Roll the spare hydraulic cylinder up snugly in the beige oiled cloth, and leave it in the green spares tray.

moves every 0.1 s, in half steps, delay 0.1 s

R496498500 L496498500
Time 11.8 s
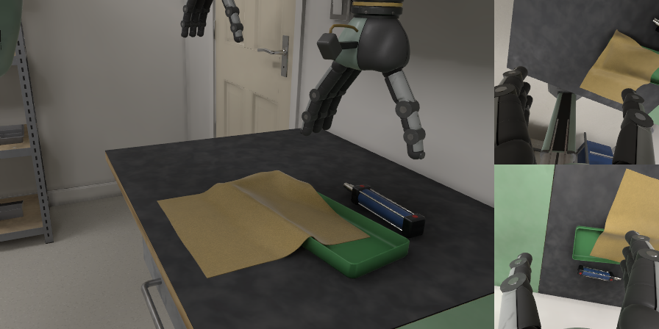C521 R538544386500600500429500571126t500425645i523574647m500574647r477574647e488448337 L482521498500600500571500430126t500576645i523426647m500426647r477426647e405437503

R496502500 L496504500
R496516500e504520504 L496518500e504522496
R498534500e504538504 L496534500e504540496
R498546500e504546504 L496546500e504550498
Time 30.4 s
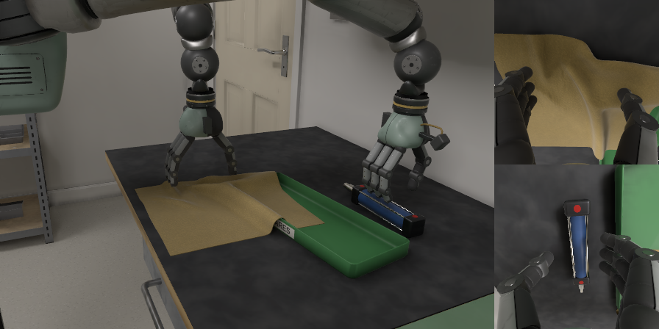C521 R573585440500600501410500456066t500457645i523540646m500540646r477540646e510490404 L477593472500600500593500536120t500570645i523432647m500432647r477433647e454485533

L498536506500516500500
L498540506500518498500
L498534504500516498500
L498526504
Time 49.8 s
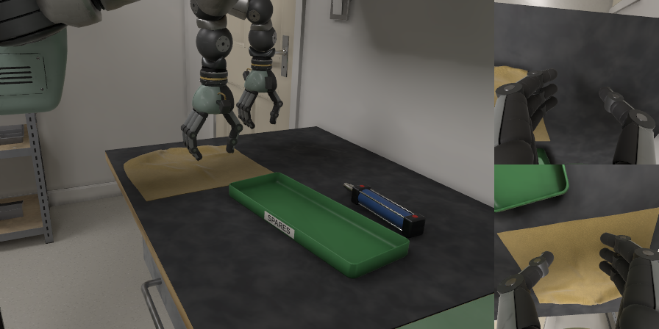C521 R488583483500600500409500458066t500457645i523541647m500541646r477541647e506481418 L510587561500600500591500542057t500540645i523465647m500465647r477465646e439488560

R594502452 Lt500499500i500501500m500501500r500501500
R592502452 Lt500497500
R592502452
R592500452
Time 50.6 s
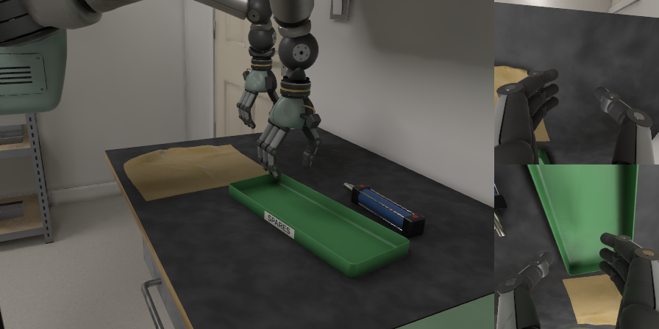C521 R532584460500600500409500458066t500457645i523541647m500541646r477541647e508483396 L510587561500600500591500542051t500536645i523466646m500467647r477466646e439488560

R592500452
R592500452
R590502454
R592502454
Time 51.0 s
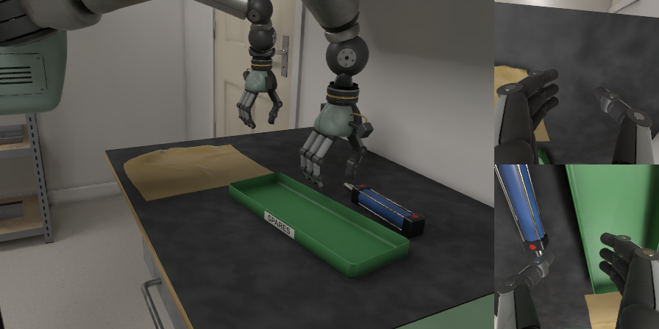C521 R550584450500600500409500458066t500457645i523541647m500541646r477541647e508485394 L510587561500600500591500542051t500536645i523466646m500467647r477466646e439488560

R592500452
R590500454
R572500463e506534542
R549500474e504534536
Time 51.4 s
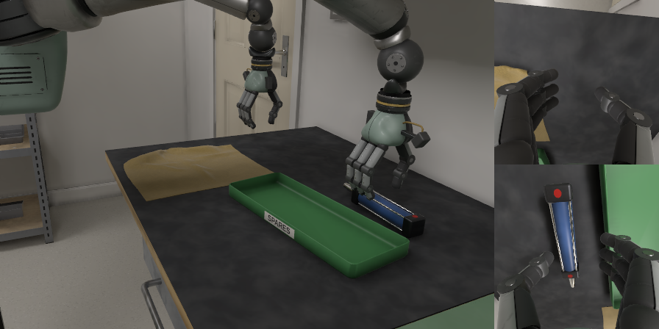C521 R570585441499600500409500458066t500457645i523541647m500541646r477541647e510489401 L510587561500600500591500542051t500536645i523466646m500467647r477466646e439488560

R525500485e503524522
hold
hold
hold
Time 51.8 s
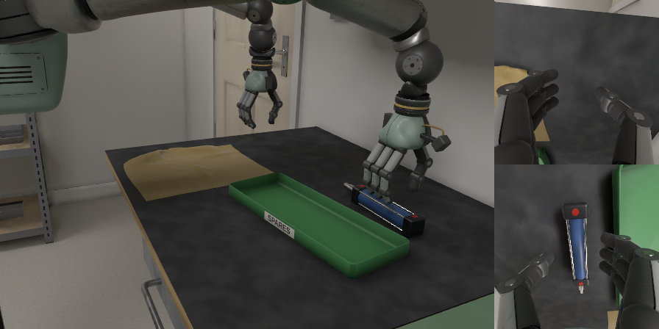C521 R573585439500600501409500458066t500457645i523541647m500541646r477541647e510492403 L510587561500600500591500542051t500536645i523466646m500467647r477466646e439488560

hold
hold
R496496498
R494496498
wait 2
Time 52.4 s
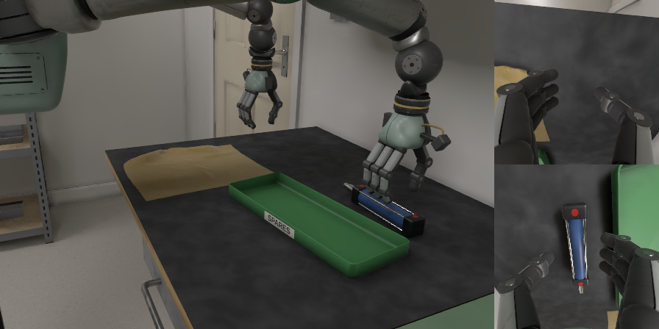C521 R573585439500600500409500458066t500457645i523541647m500541646r477541647e510492402 L510587561500600500591500542051t500536645i523466646m500467647r477466646e439488560

hold
R489516514t500502500i500499500m500499500r500499500
R483534525t500506500i500497500m500497500r500497500
R483542525t500502500i500499500m500499500r500499500
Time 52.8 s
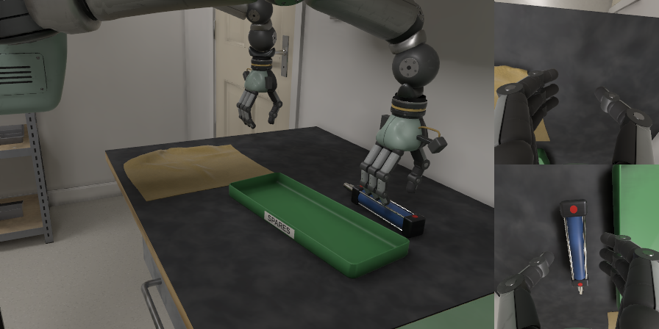C521 R571588442500600500409500458063t500459645i523540647m500540646r477540647e510494404 L510587561500600500591500542051t500536645i523466646m500467647r477466646e439488560

R487540517t500506500i500496500m500496500r500496500
R490536510t500499500i500499500m500499500r500499500
R494530502m500501500
R498516500i500501500m500501500r500501500
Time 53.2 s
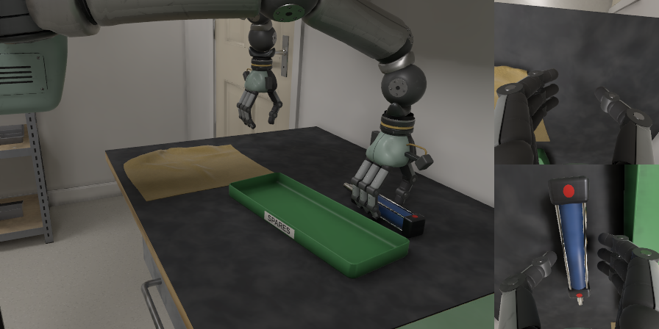C521 R570597444500600500409500458060t500461645i523538647m500538647r477538647e510498405 L510587561500600500591500542051t500536645i523466646m500467647r477466646e439488560

R496506500
hold
L496498500
hold
hold
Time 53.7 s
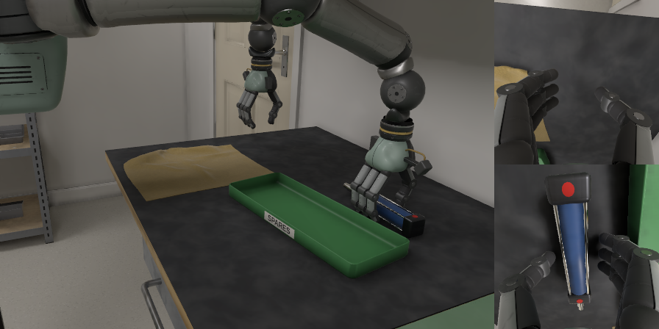C521 R570598444500600500409500458061t500460645i523539647m500539646r477539647e510499406 L510587561500600500591500542051t500536645i523466646m500467647r477466646e439488560

Rt500504500i500496500m500497500r500496500
Rt500507500i500493500m500493500r500493500
Rt500510500i500490500m500490500r500490500
Rt500512500i500489500m500488500r500489500
Rt500512500i500488500m500488500r500488500
Rt500512500i500489500m500488500r500488500
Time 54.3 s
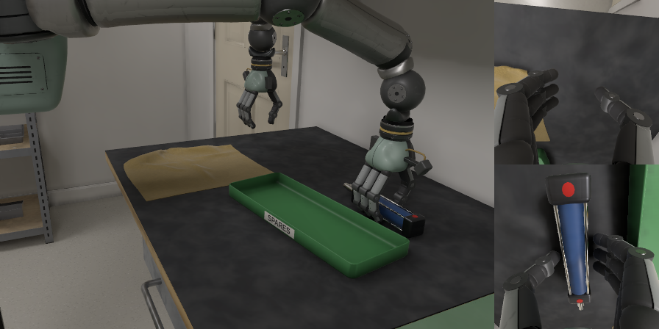C521 R570598444500600500409500458040t500470645i523528647m500528647r477528647e510499406 L510587561500600500591500542051t500536645i523466646m500467647r477466646e439488560

Rt500507498i500497499m500498499r500497499
Rt500518493i500493497m500493497r500493497
Rt500528487i500488495m500488495r500488495
Ri500487496m500487496
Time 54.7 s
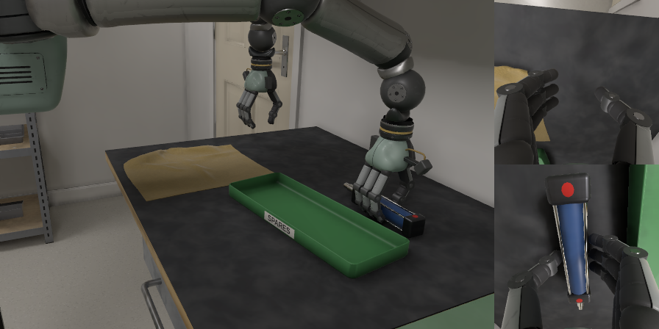C521 R570598445500600500409500458035t500473645i523525647m500525646r477525647e510499406 L510587561500600500591500542051t500536645i523466646m500467647r477466646e439488560

Rt500528488i500484495m500484495r500484495
hold
hold
R494482498
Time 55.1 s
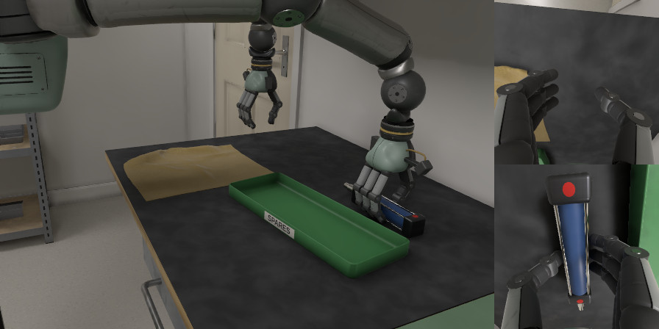C521 R570598445500600500409500458034t500474644i523525646m500525646r477525646e510499406 L510587561500600500591500542051t500536645i523466646m500467647r477466646e439488560

R494468500
R494446504
R488430507
R473430517
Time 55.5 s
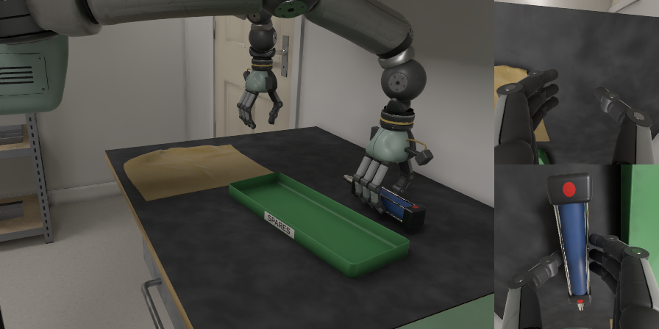C521 R569589445500600500409500458034t500474644i523525646m500525646r477525646e510494403 L510587561500600500591500542051t500536645i523466646m500467647r477466646e439487560

R457444528
R438464541
R423478554
R417488558
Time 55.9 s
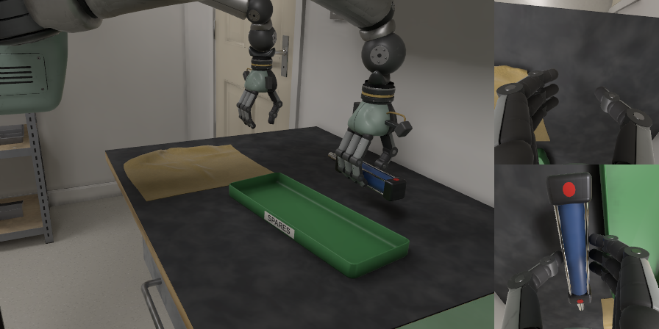C521 R557582454500600500409500458034t500474644i523525646m500525646r477525646e509488400 L510587561500600500591500542051t500536645i523466646m500467647r477466646e439488560

R417492560e497492516
R417494560e497492524
R417492558
R417492556
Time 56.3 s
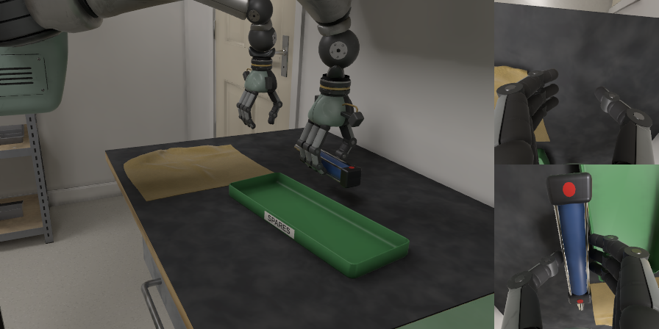C521 R540582467501600500409501458034t500474644i523525646m500525646r477525646e509487403 L510587561500600500591500542051t500536645i523466646m500467647r477466646e439488560

R417492556
R417494558e492484550
R417494558e489482556
R417492556e489492554
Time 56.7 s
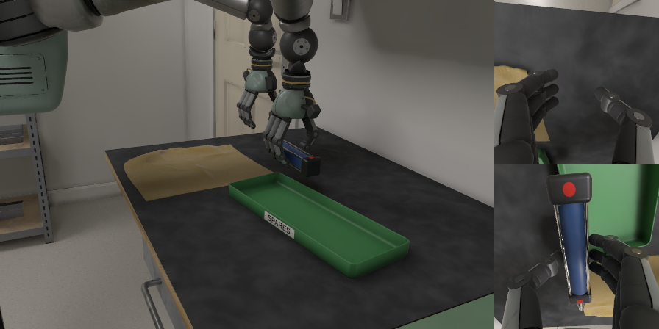C521 R522582480501600500409501458034t500474644i523525646m500525646r477525646e508484412 L510587561500600500591500542051t500536645i523466646m500467647r477466646e439488560

R419494554500500502500e489502556
R430504547
R444512535
R463518522
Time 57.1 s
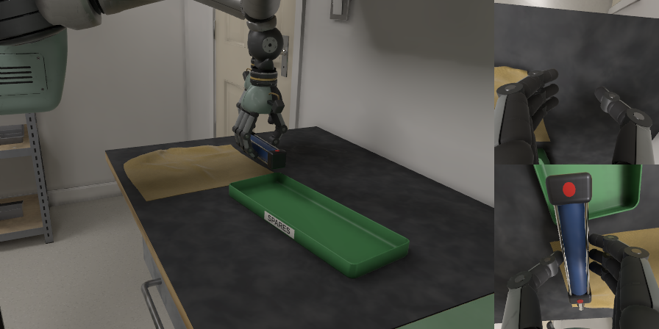C521 R507584491500600500409500458034t500474644i523525646m500525646r477525646e506486422 L510587561500600500591500542051t500536645i523466646m500467647r477466646e439488560

R481516511
R492508504
hold
hold
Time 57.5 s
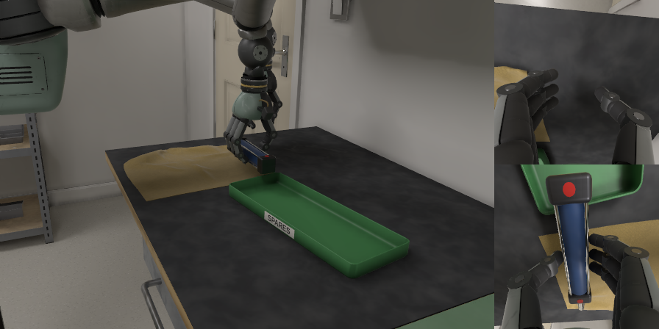C521 R505588493500600500409500458034t500474644i523525646m500525646r477525646e506488424 L510587561500600500591500542051t500536645i523466646m500467647r477466646e439488560

hold
hold
R500492496
hold
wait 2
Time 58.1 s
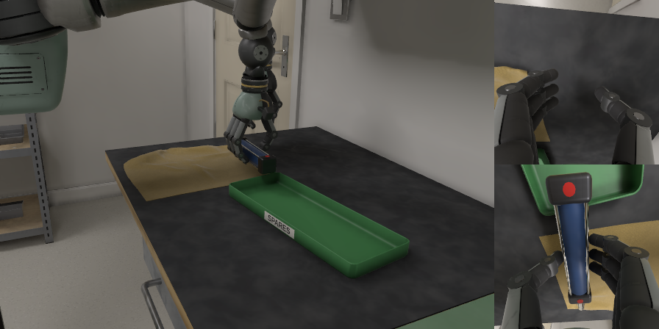C521 R505587492500600500409500458034t500474644i523525646m500525646r477525646e506488424 L510587561500600500591500542051t500536645i523466646m500467647r477466646e439488560

B496502502
B485506507
B471512513
B459516518
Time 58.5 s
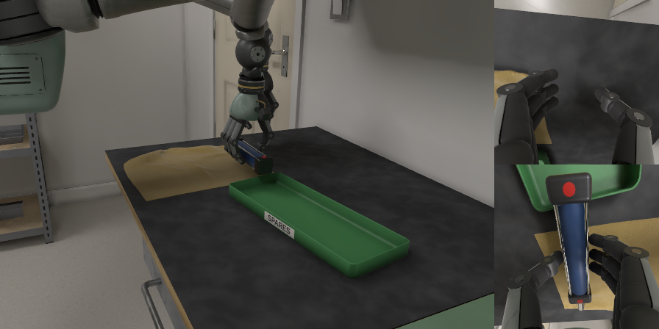C521 R499588494499600500410499456034t500474644i523525646m500525646r477525646e499488425 L502588563499600500590501544051t500536645i523466646m500467647r477466646e430487561

B453519521
R494490500 B452519521
B460517518
R508500498500500500500 B472511512
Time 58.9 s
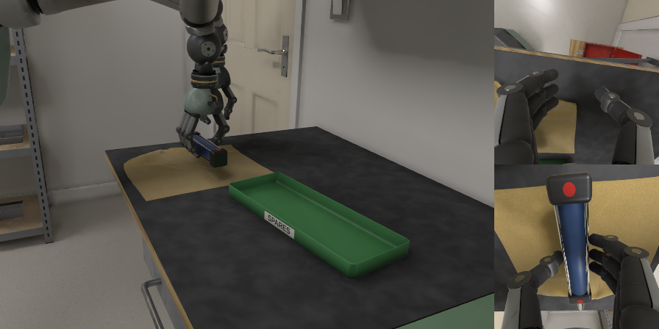C521 R469587501501600500414501450034t500474644i523525646m500525646r477525646e479488431 L468586569501600500587499550051t500536645i523466646m500467647r477466646e401488562

B487505506
hold
hold
hold
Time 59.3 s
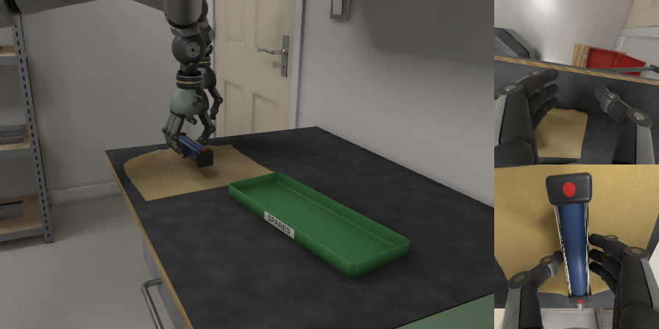C521 R469588501500600500414500449034t500474644i523525646m500525646r477525646e475489432 L468587569500600500586500550051t500536645i523466646m500467647r477466646e397488562

hold
hold
hold
hold
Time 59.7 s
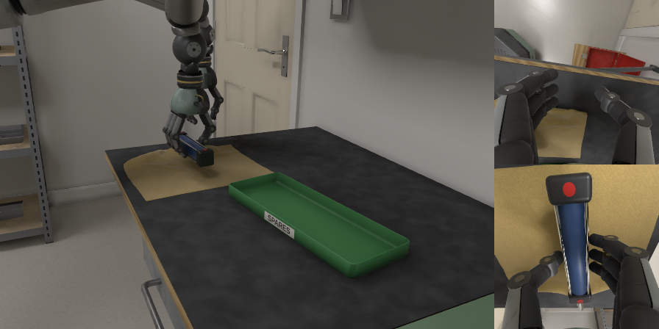C521 R468587501500600500414500449034t500474644i523525646m500525646r477525646e475488432 L467586570500600500586500550051t500536645i523466646m500467647r477466646e397488562

hold
hold
R502512500
R506530500
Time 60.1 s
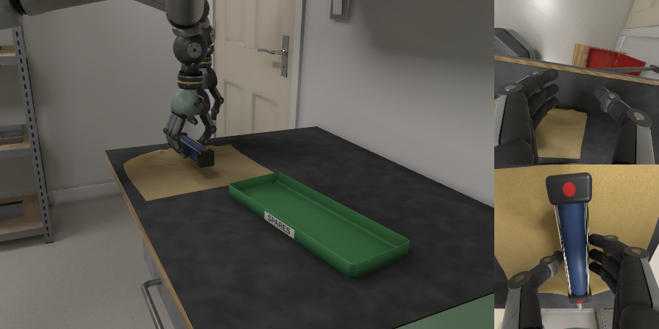C521 R469589501500600500414500449034t500474644i523525646m500525646r477525646e476489432 L467587570500600500586500550051t500536645i523466646m500467647r477466646e397488562

R506534500500502500500
R504526502
R502518500
R500516498t500521493i500488497m500488497r500488497
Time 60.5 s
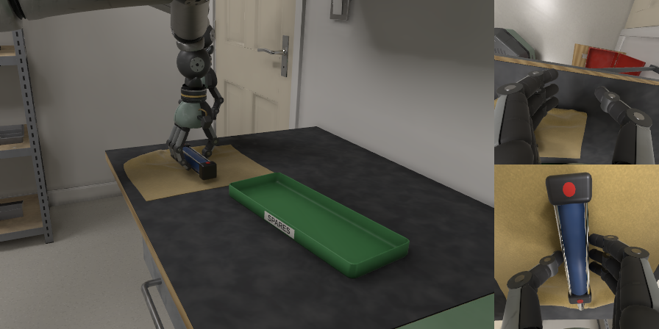C521 R470597501500600500413500450034t500474644i523525646m500525646r477525646e476494434 L467587570500600500586500550051t500536645i523466646m500467647r477466646e397488562

Rt500507498i500496499m500496499r500496499
Rt500499500i500501500m500501500r500501500
hold
Ri500501500m500501500r500501500
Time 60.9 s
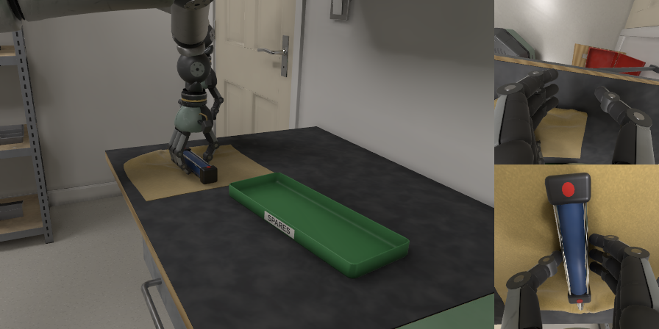C521 R471598501500600500413500450038t500471645i523526646m500526646r477526647e476495434 L467587570500600500586500550051t500536645i523466646m500467647r477466646e397488562

R496498498t500500499i500501500m500501500r500501500
Rt500498500i500503500m500503500r500503500
Rt500494500i500507500m500507500r500507500
Rt500493500
Rt500495500
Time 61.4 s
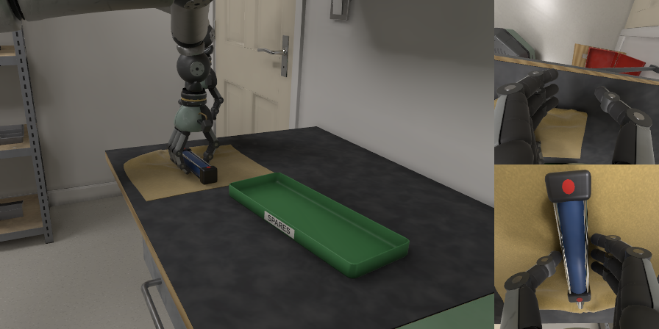C521 R470598501500600500413500450048t500466645i523532647m500532646r477532647e476495434 L467587570500600500586500550051t500536645i523466646m500467647r477466646e397488562

Rt500498500
hold
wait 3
Le506490490
hold
